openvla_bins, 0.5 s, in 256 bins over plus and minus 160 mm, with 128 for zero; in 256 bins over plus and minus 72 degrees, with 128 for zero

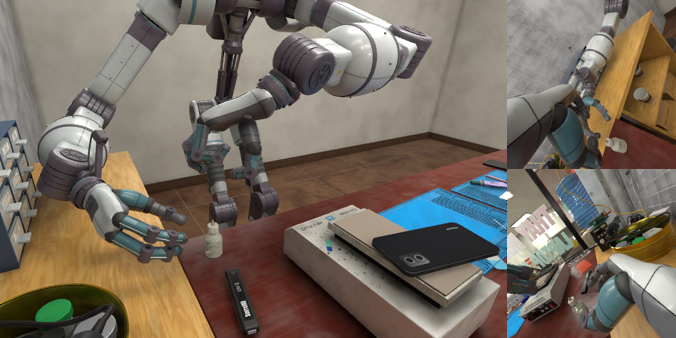R -141 111 531, 89 34 30, 16 38 -91, 54, tips 21 21 153, 34 95 154, 9 95 154. L -65 15 537, -17 98 0, 98 17 -1, 25, tips 24 -27 133, 25 -90 135, 9 -54 92. Camera 365, 2 -92 -38

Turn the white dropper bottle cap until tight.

126 126 127 128 128 128 116 128 128 128 128 128 128 128 128 128 128 125 128 127 128 128 54 128 128 128 128 128 128 128 128 128
